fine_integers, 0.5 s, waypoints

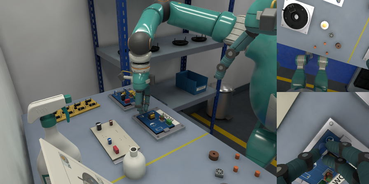R 373 -434 62, -1 0 -100, -90 -44 1, 3, tips 0 -11 145, 12 12 147, -12 6 146. L 431 -85 282, 0 0 -100, 0 -100 0, 126, tips 0 75 145, 12 -74 147, -12 -74 147. Camera 828 -15 435, -65 -62 -44, -68 73 -3
37253,-43446,6157,26570,-16619,-155,298,0,-1088,14488,1151,1231,14662,-1151,608,14553,43102,-8473,28193,31410,13,-4,12610,0,7514,14545,1151,-7403,14656,-1152,-7403,14656

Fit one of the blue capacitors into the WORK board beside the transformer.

35955,-44105,4757,27668,-14678,-255,0,0,-758,14356,1152,752,14480,-1151,673,14597,43117,-8450,28165,31418,15,-6,12610,0,7514,14545,1151,-7403,14656,-1152,-7403,14656
